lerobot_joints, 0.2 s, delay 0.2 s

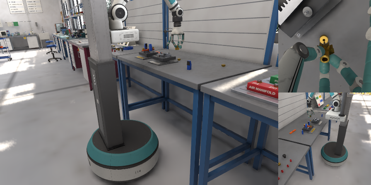R joints 2 30 114 0 36 0, 545 -16 943, 1 0 -100, 100 -5 1, 11, tips 0 -13 146, 98 -32 141, 8 11 146, -8 11 146, -93 -30 143. Torso joints 741. Base. Camera -394 -1323 1150, 37 86 -35, 91 -42 -6
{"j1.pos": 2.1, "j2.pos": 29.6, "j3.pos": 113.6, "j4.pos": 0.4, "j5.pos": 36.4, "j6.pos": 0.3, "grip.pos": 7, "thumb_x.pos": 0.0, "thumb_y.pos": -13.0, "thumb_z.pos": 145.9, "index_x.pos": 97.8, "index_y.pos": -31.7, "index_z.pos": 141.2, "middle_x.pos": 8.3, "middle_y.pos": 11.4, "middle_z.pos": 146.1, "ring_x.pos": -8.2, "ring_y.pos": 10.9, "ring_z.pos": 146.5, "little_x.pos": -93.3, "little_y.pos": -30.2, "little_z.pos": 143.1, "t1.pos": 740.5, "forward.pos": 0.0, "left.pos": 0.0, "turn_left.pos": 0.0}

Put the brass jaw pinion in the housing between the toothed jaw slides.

{"j1.pos": 0.8, "j2.pos": 18.1, "j3.pos": 130.6, "j4.pos": 0.2, "j5.pos": 31.2, "j6.pos": 2.6, "grip.pos": 0, "thumb_x.pos": 0.0, "thumb_y.pos": -3.2, "thumb_z.pos": 140.0, "index_x.pos": 95.7, "index_y.pos": -31.1, "index_z.pos": 142.6, "middle_x.pos": 3.3, "middle_y.pos": 4.5, "middle_z.pos": 141.7, "ring_x.pos": -1.5, "ring_y.pos": 3.6, "ring_z.pos": 141.5, "little_x.pos": -89.1, "little_y.pos": -29.1, "little_z.pos": 145.5, "t1.pos": 740.5, "forward.pos": 0.1, "left.pos": 0.0, "turn_left.pos": 0.0}
